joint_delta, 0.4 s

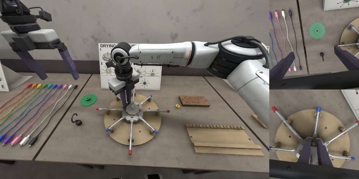R joints 100 9 -97 84 -80 86 -144, 456 13 846, 0 0 -100, 62 -79 0, 18. L joints 122 45 -104 82 -69 102 -148, 494 288 1002, 0 0 -100, -7 -100 0, 128. Torso joints 248. Base. Camera 152 -6 1223, 73 -6 -68, -8 -100 0

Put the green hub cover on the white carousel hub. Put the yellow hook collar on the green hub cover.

R521489519468519528487505 L483494492499493478557479
